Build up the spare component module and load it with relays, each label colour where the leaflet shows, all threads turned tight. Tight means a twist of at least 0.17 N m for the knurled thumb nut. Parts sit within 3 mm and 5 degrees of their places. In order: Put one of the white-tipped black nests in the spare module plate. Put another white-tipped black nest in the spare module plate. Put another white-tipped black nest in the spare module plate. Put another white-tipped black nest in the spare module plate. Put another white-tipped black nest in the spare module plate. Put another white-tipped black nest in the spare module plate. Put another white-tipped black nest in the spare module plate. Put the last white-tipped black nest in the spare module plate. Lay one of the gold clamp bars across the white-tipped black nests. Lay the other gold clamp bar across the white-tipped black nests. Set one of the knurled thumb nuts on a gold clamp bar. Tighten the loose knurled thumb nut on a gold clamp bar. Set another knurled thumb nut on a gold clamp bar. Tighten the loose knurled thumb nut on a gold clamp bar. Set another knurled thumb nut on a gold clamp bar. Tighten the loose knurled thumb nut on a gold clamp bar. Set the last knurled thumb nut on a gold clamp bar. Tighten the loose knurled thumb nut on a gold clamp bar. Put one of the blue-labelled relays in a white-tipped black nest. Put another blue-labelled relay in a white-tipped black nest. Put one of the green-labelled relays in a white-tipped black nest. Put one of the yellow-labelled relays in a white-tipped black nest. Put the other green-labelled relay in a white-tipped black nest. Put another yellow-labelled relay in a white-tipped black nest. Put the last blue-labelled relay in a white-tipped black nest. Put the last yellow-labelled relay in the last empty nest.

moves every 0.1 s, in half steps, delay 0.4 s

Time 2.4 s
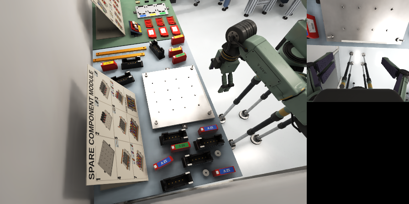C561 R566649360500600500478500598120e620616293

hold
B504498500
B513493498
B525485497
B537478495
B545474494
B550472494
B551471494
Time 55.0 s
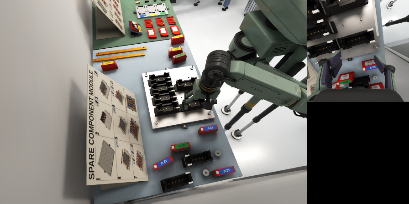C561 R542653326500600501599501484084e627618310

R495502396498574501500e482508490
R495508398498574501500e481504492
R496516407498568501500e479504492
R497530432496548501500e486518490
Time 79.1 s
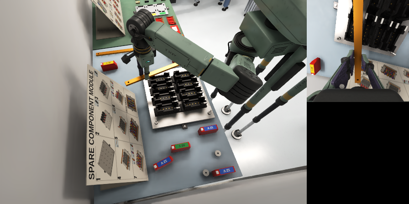C561 R486642361500600500549500413019e563605320

R505504447501428498500
R506516452500432500500
R506532458500440500500e516524480
R503540476500466500500e505540476
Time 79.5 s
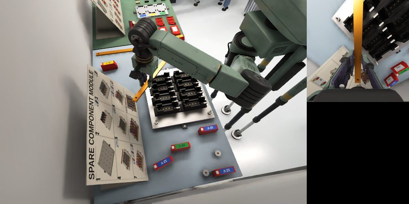C561 R488642350499600500589501454019e568605317

R500544492500488500500
R500544500
R500542500
R500540500
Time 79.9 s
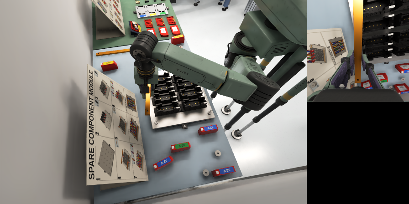C561 R489645339500600500600500504019e573607314

R500536500
R502522501
hold
hold
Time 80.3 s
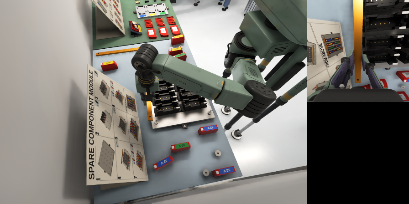C561 R489656338500600499600500509019e574612311

hold
hold
hold
R502500501
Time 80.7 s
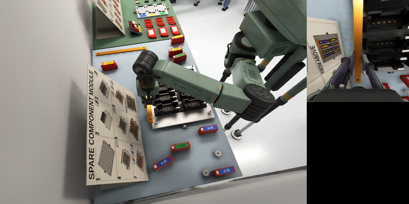C561 R489661338500600500600500509019e574614310

R502502499
hold
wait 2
R500500500502498501500
hold
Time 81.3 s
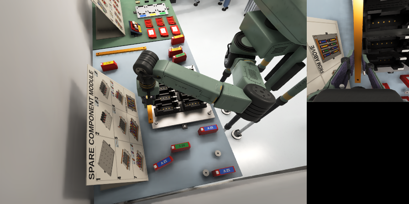C561 R490661338500600500600500509019e574614310

hold
hold
R502504501
R502508501
R502514501
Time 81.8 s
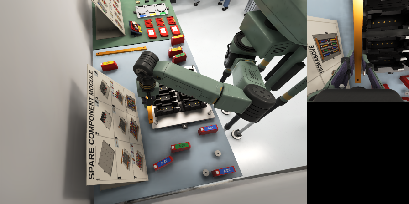C561 R490661338500600500599500510019e575614310

R502516501
R500518500
R500520500504500501500
R500520500506500500500
R500516500506500500500
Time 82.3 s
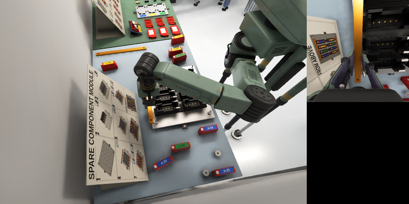C561 R490663338500600500599500510019e575615310

R500508500
R500502500
hold
hold
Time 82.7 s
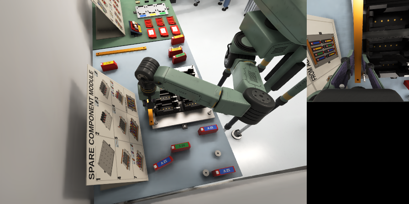C561 R490668338500600502599500510019e575618308

hold
R500500500500500500510
R500500500500500500505
hold
hold
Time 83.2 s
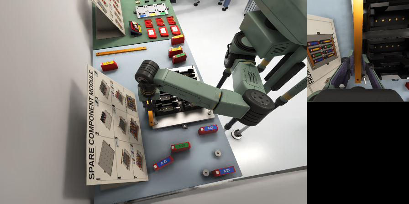C561 R490669338499600504599500510019e576619308

R501498482
R505498449502500501500
R506498429502500501504
R507506412
